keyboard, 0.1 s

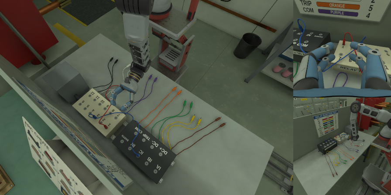R -134 692 307, -47 29 -84, -88 -7 47, 40, tips 18 -28 147, 18 28 146, -18 28 147, -18 -28 147. Base. Camera 830, 1 89 45, 100 -1 0

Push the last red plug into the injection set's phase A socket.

> d4 r4 w11 i3 q1 l2 x1
